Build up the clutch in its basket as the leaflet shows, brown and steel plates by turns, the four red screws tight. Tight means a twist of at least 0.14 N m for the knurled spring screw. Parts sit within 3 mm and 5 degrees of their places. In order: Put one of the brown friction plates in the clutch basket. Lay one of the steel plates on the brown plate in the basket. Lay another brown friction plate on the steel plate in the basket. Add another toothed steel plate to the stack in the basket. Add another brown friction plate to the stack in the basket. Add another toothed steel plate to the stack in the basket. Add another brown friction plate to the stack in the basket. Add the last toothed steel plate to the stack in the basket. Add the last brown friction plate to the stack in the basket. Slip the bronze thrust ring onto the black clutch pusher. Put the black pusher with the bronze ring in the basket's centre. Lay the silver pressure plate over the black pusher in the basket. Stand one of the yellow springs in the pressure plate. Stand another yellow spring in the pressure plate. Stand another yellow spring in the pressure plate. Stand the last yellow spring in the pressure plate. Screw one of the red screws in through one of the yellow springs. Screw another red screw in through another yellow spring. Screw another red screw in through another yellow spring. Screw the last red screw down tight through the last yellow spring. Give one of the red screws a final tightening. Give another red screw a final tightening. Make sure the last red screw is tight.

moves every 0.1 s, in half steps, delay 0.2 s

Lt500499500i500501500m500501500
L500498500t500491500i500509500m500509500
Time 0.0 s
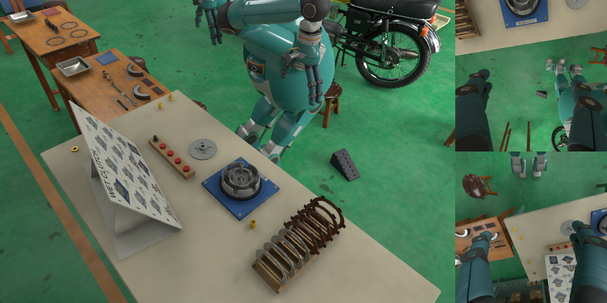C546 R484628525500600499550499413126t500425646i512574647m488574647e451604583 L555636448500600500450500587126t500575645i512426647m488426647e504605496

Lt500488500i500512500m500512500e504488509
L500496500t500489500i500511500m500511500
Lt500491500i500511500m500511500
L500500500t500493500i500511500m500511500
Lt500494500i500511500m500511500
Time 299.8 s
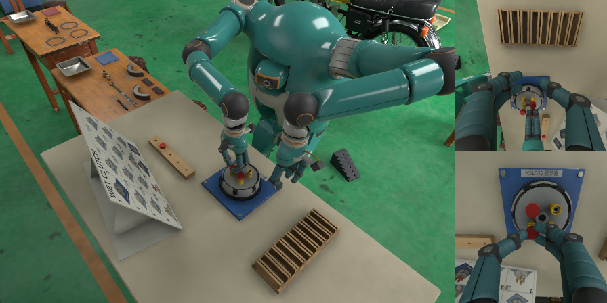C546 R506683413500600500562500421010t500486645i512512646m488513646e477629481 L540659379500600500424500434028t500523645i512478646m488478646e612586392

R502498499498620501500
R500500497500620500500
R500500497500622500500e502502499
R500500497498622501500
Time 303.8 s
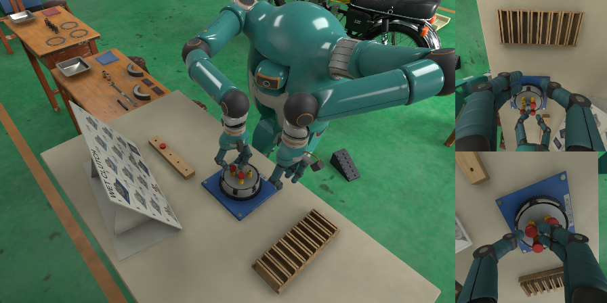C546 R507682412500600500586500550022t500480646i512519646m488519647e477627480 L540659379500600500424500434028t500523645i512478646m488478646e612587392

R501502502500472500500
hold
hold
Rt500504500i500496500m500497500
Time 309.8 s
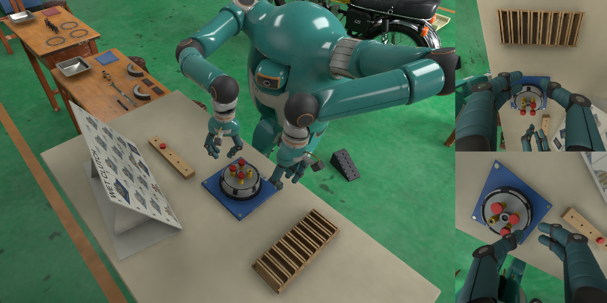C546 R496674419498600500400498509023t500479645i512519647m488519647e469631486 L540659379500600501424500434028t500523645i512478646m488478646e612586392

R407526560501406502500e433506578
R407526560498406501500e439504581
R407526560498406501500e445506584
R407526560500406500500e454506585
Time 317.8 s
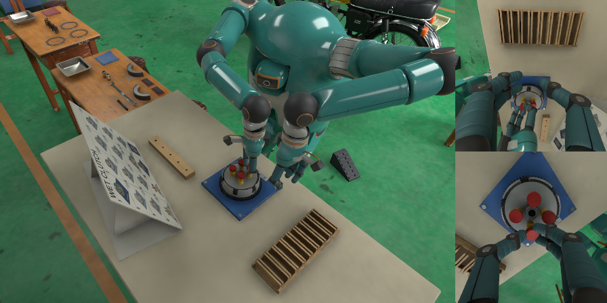C546 R520682411500600506496494600009t500485644i512511645m488513646e489626475 L540659379500600500424500434028t500523645i512478646m488478646e611586392

R503492498503500500500
R505494496504500502500
R503500498
R502504499
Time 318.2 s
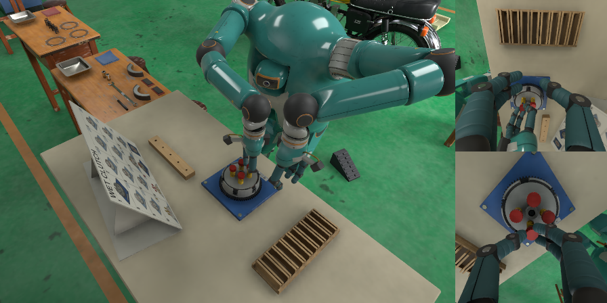C546 R520681411500600507496493600010t500485645i512511646m488513646e489626475 L540659379500600500424500434028t500523645i512478646m488478646e612587392

R499506498
R500508500
R500510500
R500510500
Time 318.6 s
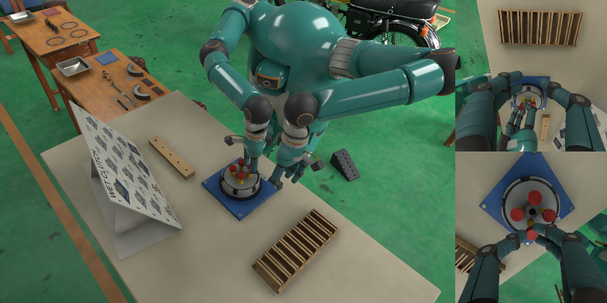C546 R520681410499600508496492600010t500485645i512511646m488513646e491626474 L540659379500600500424500434028t500523645i512478646m488478646e612586392

R500514500
R500516500
R501516502
hold
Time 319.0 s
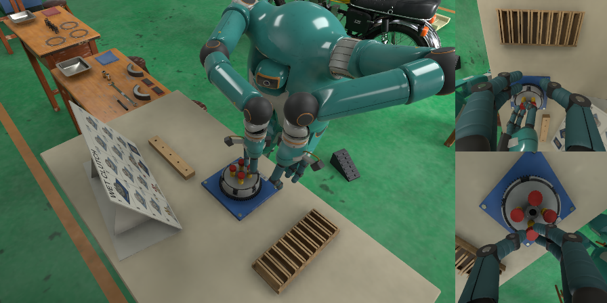C546 R520681410499600508496492600010t500485644i512511646m488513646e491626474 L540659379500600500424500434028t500523645i512478646m488478646e612586392

R500516500
Rt500519491i500486494m500484494
R501514502
R500504500
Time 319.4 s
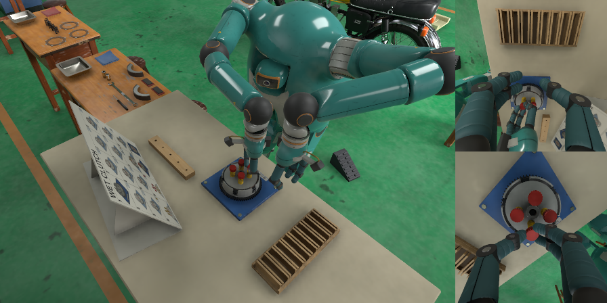C546 R520682410499600507496493600009t500485644i512511645m488513646e491626474 L540659379500600500424500434028t500523645i512478646m488478646e611586392

R500492500
R500492503
R498494504500500497500t500517493i500488495m500485494
R497502502t500513495i500490496m500488495
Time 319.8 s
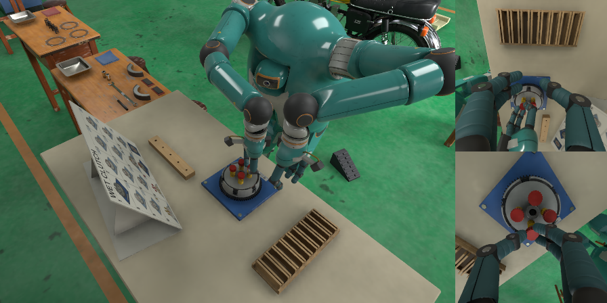C546 R520681410499600508496492600010t500485644i512511646m488514646e491626474 L540659379500600501424500434028t500523645i512478646m488478646e612587392

R500504500
R502506499
R500508500t500514494i500491496
R500510500
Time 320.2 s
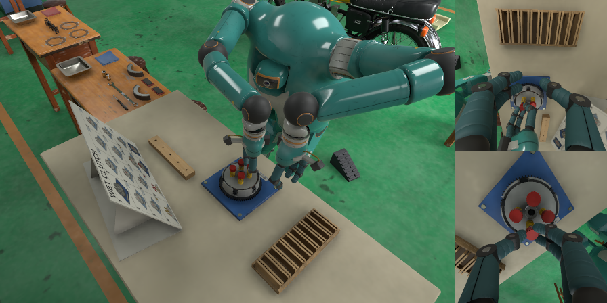C546 R520681411501600508496492600010t500485645i512511646m488513646e490626475 L540659379500600500424500434028t500523645i512478646m488478646e612586392

R500510500
R500508500
R502508499t500515494i500489496
R502506499
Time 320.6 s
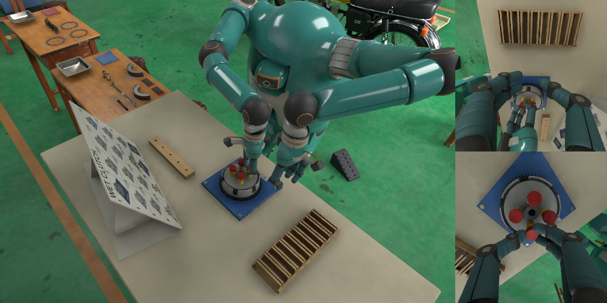C546 R520683411500600508496492600010t500485645i512511646m488514646e491627475 L540659379500600500424500434028t500523645i512478646m488478646e612586392

Rt500516493i500487495m500486494
Rt500518492i500485494m500484494
Rt500519491i500484493m500483493
R502504499500508500500i500485493
R501504502500548500500
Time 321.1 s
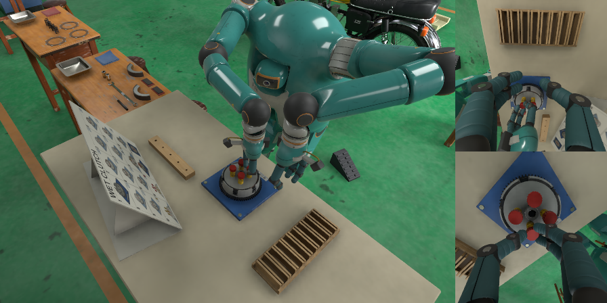C546 R520683411501600508496492600010t500486644i512512646m488514646e490627475 L540659379500600500424500434028t500523645i512478646m488478646e612586392

R500506503500592500500e485504506
R500506503500616500500
R501504504500622500500
R501506504500622500500
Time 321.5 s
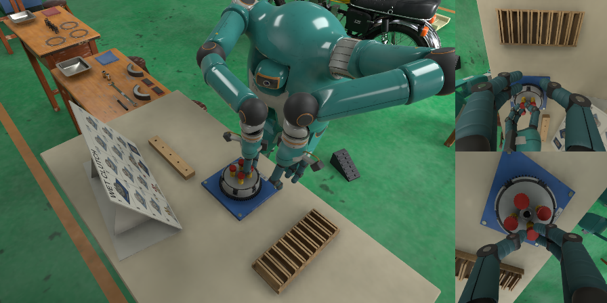C546 R520683411504600507539492592010t500486644i512511646m488514646e489628475 L540659379500600500424500434028t500523645i512478646m488478646e612586392

R502506506500620500500e473510510
R502504506500620500500
R505504506502622499500
R506504505502622499500
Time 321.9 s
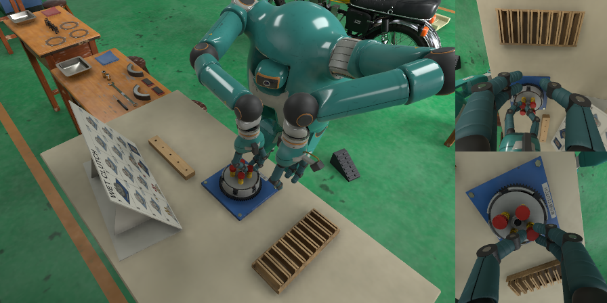C546 R519683412508600501596492527009t500486644i512511646m488514646e483630478 L540659379500600500424500434028t500523645i512478646m488478646e611586392

R506504505502620499500e488506507
R508504504500620500500e492502503
R508504504500620500500e498504501
R510504503500620500500e504508499
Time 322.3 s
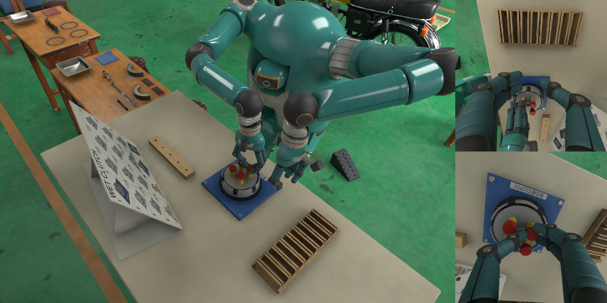C546 R520683412506600494582492443009t500486644i512511646m488514646e479631480 L540659379500600500424500434028t500523645i512478646m488478646e612586392

R510504503502622499500e511508494
R510504500502622499500e515506494
R510504500500620500500
R509504498500620500500
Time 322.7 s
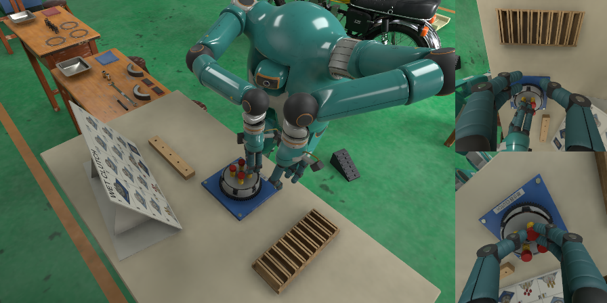C546 R520683412500600492507492401009t500486644i512511646m488514646e480632480 L540659379500600500424500434028t500523645i512478646m488478646e612586392

R508504497499620498500
R508504497498620501500
R506504495500620500500e529502488
R506504495500622500500e527500490
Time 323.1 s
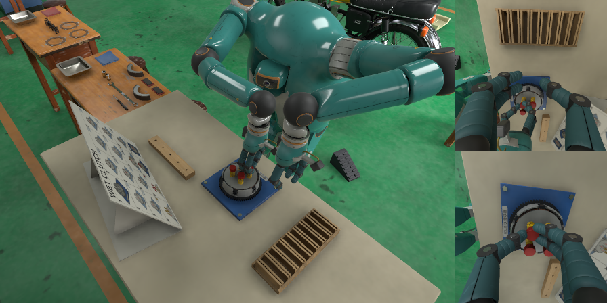C546 R521683412494600495428492431009t500486644i512511646m488514646e484633478 L540659379500600500424500434028t500523645i512478646m488478646e612586392

R504502495498622501500e526504491
R504502495498620501500
R502502496498612501500
R503502498500572500500
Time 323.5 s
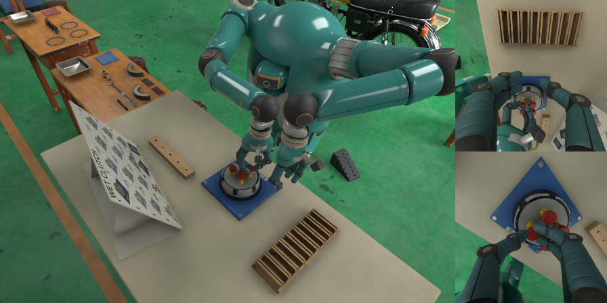C546 R521683411492600502401491512009t500486644i512511646m488514646e490634475 L540659379500600500424500434028t500523645i512478646m488478646e612587392

R503504498499528498500
hold
R504502499
Rt500514494i500488495m500486495
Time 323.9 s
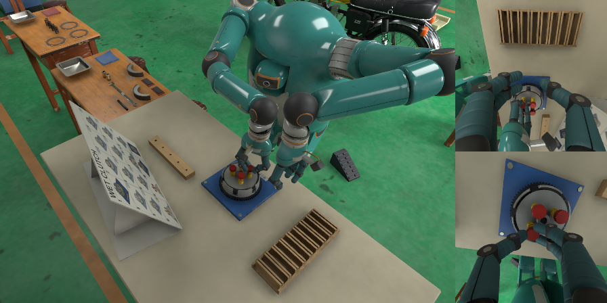C546 R521683411493600505415492552009t500486644i512512646m488514646e493635475 L540659379500600500424500434028t500523645i512478646m488478646e612587392

R504498499t500505499i500496499m500495499
R504494499500500500500t500499500i500501500m500501500
R504492499t500498500i500502500m500502500
R503490500500492500500t500497499i500503499m500503499
R504492502499450498500t500497500
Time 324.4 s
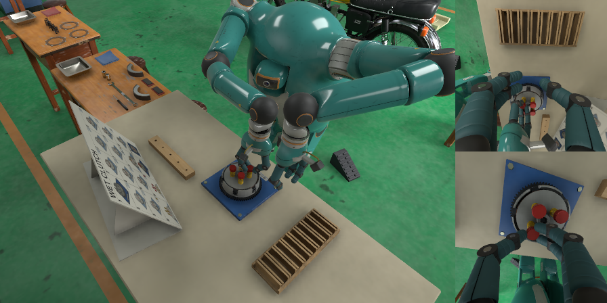C546 R521683411493600505415492552013t500485645i512514647m488517647e493635475 L540659379500600500424500434028t500523645i512478646m488478646e612587392

R502498503500406497500t500498500e480492507
R501502504500386497500i500503500m500501500
R498500504499382496500t500499500
R498502504501380494500t500498501
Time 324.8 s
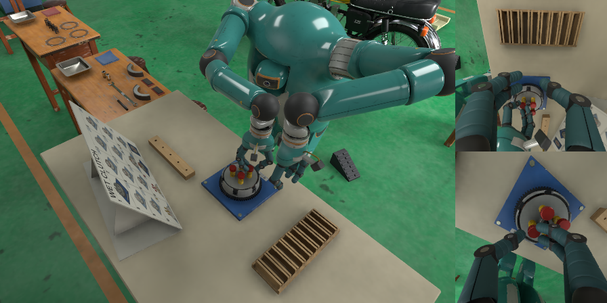C546 R521682411493600501401493509018t500482644i512516646m488519646e491634475 L540659379500600500424500434028t500523645i512478646m488478646e612587392

R498502504504380495500t500498501i500502501
R498500501505380496500t500498501e486488505
R498500501503380498500
R497500500503382498500
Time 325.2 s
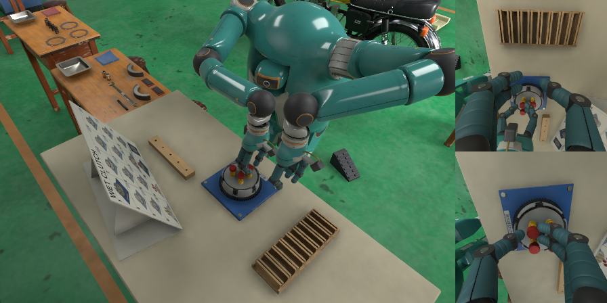C546 R521682412497600497430496429021t500481645i512519646m488519646e486634477 L540659379500600500424500434028t500523645i512478646m488478646e612587392

R496502501504382499500
R497500500504380499500
R499500498504380499500
R500500500503380500500e503486498
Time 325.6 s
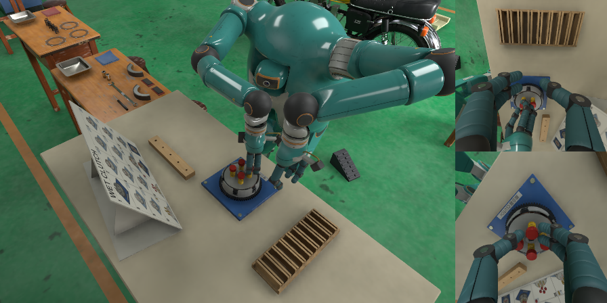C546 R521682412500600498510498401022t500480646i512519647m488519646e484632477 L540659379500600500424500434028t500523645i512478646m488478646e612587392

R500500500501380502500
R497498500500380500500
R500500500502380499500
R499500498502380499500
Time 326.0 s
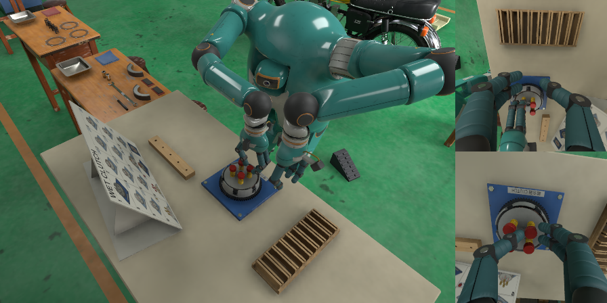C546 R521682412500600500583500445022t500480646i512519647m488519646e485629477 L540659379500600500424500434028t500523645i512478646m488478646e612586392

R499502498500380500500
R500502500500380500500e500490500
R500500500500380500500
R500500497500380500500
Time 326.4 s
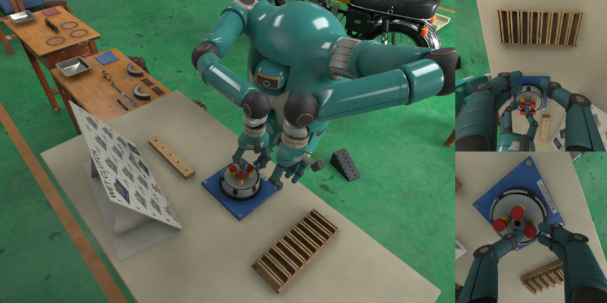C546 R520682412500600500595500530022t500480646i512519647m488519646e485629477 L540659379500600500424500434028t500523645i512478646m488478646e612586392

R500506500502382499500
R502508499502382499500
R502508499500388500500
R500504500500428500500
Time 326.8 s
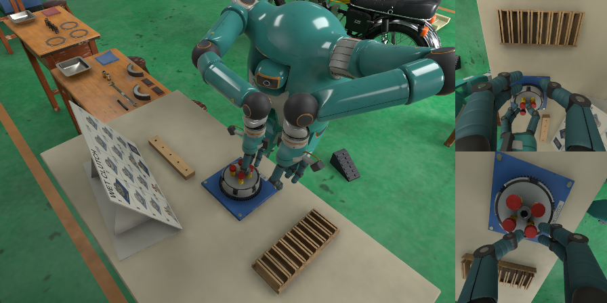C546 R520682411500600500538500592022t500480646i512519647m488519646e485628477 L540659379500600500424500434028t500523645i512478646m488478646e611586392

R498502501500472500500
hold
hold
Rt500504500i500496500m500497500
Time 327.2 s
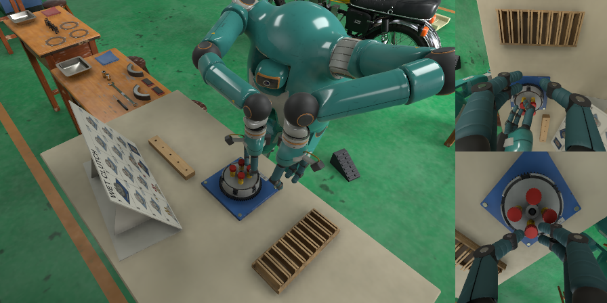C546 R521683411500600500495500600022t500480646i512519647m488519646e485628477 L540659379500600500424500434028t500523645i512478646m488478646e612586392

R497500500t500505500i500495500m500496500
Rt500505500i500495500m500496500
Rt500500499i500495500m500496500
Rt500499500i500499500m500496501
Rm500496500
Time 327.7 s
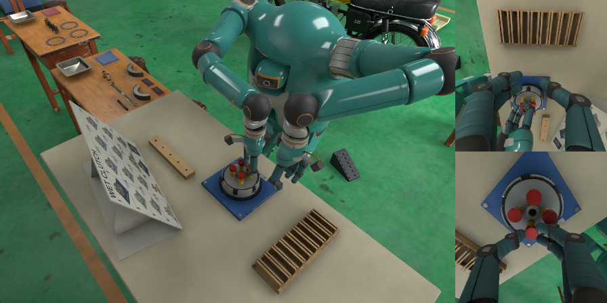C546 R521683411500600500496500600015t500483646i512515647m488515646e485628477 L540659379500600500424500434028t500523645i512478646m488478646e611586392

Rm500495500
Rm500494500
Rt500505499i500496499m500497499
Rt500511496i500491497m500493497
R500502500500508500500t500513494i500490496m500491495e499494498
R500500500500550500500t500514494i500489496m500489495e497494500
R500500500500594500500t500514494i500489496
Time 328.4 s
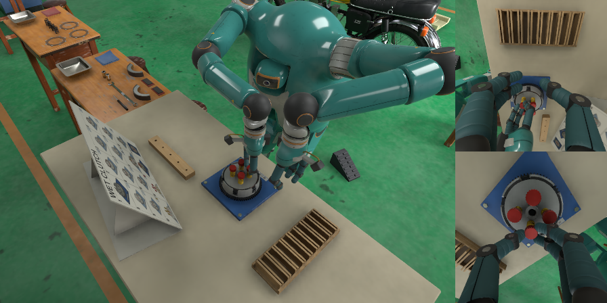C546 R521683411500600500496500600012t500483646i512514647m488511647e485628477 L540659379500600500424500434028t500523645i512478646m488478646e612586392

R500500500498614501500
R498500501498618501500t500515493i500489495m500490495
R500500503500620500500t500518493i500487495m500488495e498502501
R500500503500622500500t500520491i500486494m500487494
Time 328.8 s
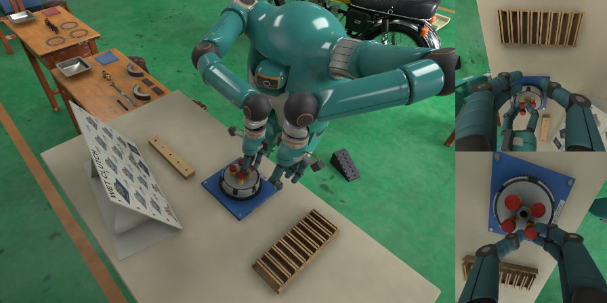C546 R521683411500600500559500581011t500483645i512513646m488509646e485628477 L540659379500600500424500434028t500523645i512478646m488478646e612586392

R501498504500620500500i500485494m500487494
R501498504500620500500
R504500505500620500500e500504500
R504498505500620500500
